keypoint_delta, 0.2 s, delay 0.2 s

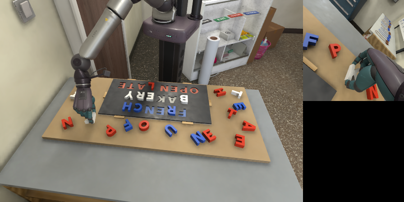R -274 611 510, 0 100 0, 6 0 -100, 29, tips 15 15 124, 15 75 125, 7 44 65, -9 41 57, -21 40 52. Base. Camera 682, -1 71 70, 100 2 0

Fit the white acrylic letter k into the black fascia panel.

R600494545503501485497500514t501513498i501487498m500501498r499501499l500500500 B500500500
